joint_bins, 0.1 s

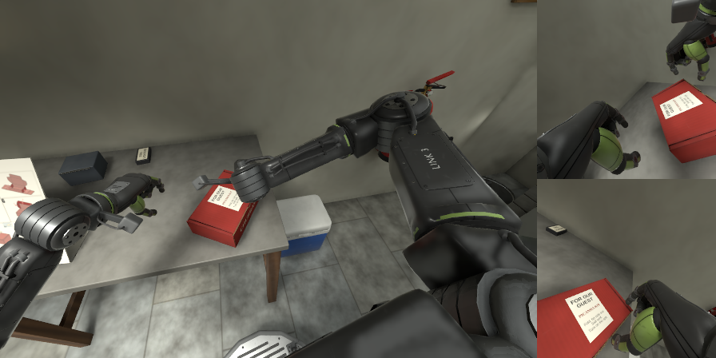R joints 95 33 -112 117 35 -83 114, 512 -112 165, 23 1 -97, 93 -28 22, 37, tips 15 11 124, 15 83 126, 6 44 75, -10 40 66, -22 39 60. L joints 37 40 -36 119 39 -63 22, 518 117 198, 30 -18 -94, -81 47 -35, 30, tips 15 -16 125, 15 -78 126, 6 -43 75, -10 -40 67, -21 -39 59. Torso joints 433. Base. Camera 98 -30 623, 64 -26 -72, -38 -93 0

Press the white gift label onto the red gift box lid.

132 140 123 143 115 131 121 116 128 126 128 128 130 128 128 128 128 128 128 128 128 128 128 128 128 128 128 128 128 128 78 128 128 128 128 128 128 128 128 128 128 128 128 128 128 128 127 128 128 128
